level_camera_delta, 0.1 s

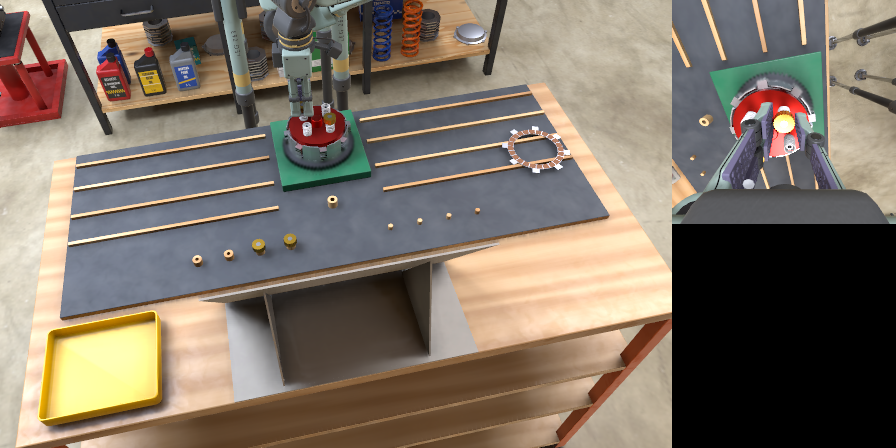R -94 785 927, 0 100 0, -3 0 100, 27. Base. Camera 926, -2 79 61, 100 3 0

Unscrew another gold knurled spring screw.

R500500499500503500511 B500500500
